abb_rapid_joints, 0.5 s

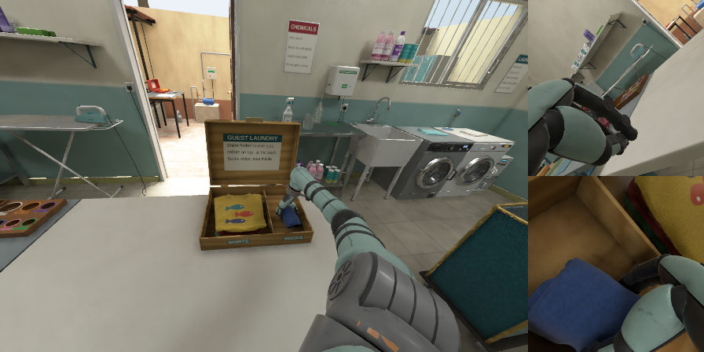R joints 19 61 6 56 103 -105 -44, 380 -625 847, -24 -29 -93, 60 71 -38, 61, tips 12 3 105, 18 76 105, 3 76 105. L joints -9 61 -25 138 -11 -48 85, 384 248 914, 56 -10 -82, -81 15 -57, 0, tips 11 -42 101, 21 -40 103, 2 -40 105. Torso joints 277. Base. Head -49 29. Camera 100 -70 1427, 53 -66 -53, -75 -66 7
T_ROB_R: MoveAbsJ [19.0,61.2,6.4,55.8,103.3,-104.9,-44.1], vmax, fine, tool0;
T_ROB_R: g_MoveTo 60.7;
T_ROB_R: Set_thumb [12.4,3.0,105.1];
T_ROB_R: Set_index [17.5,76.3,105.4];
T_ROB_R: Set_middle [3.4,76.2,105.4];
T_ROB_L: MoveAbsJ [-9.4,61.0,-25.3,138.3,-10.7,-48.4,85.2], vmax, fine, tool0;
T_ROB_L: g_MoveTo 0.0;
T_ROB_L: Set_thumb [11.5,-41.7,101.0];
T_ROB_L: Set_index [21.4,-39.9,103.3];
T_ROB_L: Set_middle [2.4,-39.7,105.0];
Set_torso [276.5];
Set_base [0.0,0.0,0.0];
Set_head [-48.8,28.5];

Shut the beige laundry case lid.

T_ROB_R: MoveAbsJ [18.3,64.5,8.5,59.2,110.6,-109.2,-39.5], vmax, fine, tool0;
T_ROB_R: g_MoveTo 80.6;
T_ROB_R: Set_thumb [12.4,-10.4,103.0];
T_ROB_R: Set_index [17.6,88.5,104.5];
T_ROB_R: Set_middle [3.4,89.7,105.3];
T_ROB_L: Set_thumb [7.3,-37.3,102.2];
T_ROB_L: Set_index [21.1,-39.5,103.0];
T_ROB_L: Set_middle [1.9,-41.2,105.8];
Set_head [-48.6,28.6];
